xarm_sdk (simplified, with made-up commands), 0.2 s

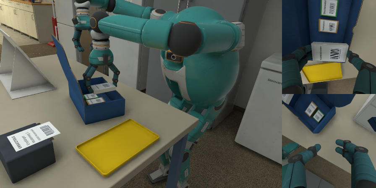R 502 -221 193, 5 27 -96, 72 -68 -15, 38, tips 0 -30 145, 12 25 146, -12 25 146. L 525 63 118, 0 1 -100, -100 -4 0, 85, tips 0 53 145, 12 -49 146, -12 -50 146. Base. Camera 767 733 443, -48 -76 -45, -86 50 7
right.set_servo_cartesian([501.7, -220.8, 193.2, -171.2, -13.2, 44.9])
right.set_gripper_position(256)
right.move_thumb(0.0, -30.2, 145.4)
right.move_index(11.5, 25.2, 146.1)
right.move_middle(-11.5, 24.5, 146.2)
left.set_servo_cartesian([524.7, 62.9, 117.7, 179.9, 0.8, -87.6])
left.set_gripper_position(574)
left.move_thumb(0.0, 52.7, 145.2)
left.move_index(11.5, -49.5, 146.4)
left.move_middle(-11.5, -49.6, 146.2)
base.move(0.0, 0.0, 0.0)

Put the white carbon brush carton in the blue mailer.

right.set_servo_cartesian([502.0, -220.5, 193.0, -171.2, -13.2, 44.9])
right.set_gripper_position(192)
right.move_thumb(0.0, -21.9, 143.7)
right.move_index(11.5, 21.2, 145.5)
right.move_middle(-11.5, 20.6, 145.6)
left.set_servo_cartesian([532.6, 58.5, 88.1, 180.2, 0.3, -90.2])
left.set_gripper_position(473)
left.move_thumb(0.0, 45.5, 145.3)
left.move_index(11.5, -42.5, 146.5)
left.move_middle(-11.5, -43.6, 146.4)
base.move(-0.1, -0.2, 0.0)
